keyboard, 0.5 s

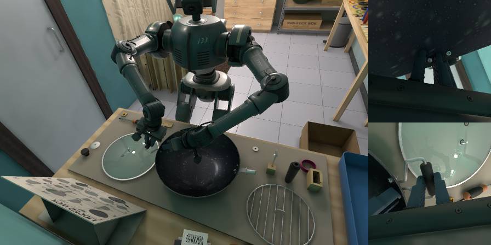R -213 638 551, -30 95 12, -87 -32 37, 17. L -139 657 537, -74 60 31, -64 -48 -61, 15. Base. Camera 748, -7 69 72, 100 10 0

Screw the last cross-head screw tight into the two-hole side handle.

R> x17 L> d3 r1 w3 i43 q27 l24
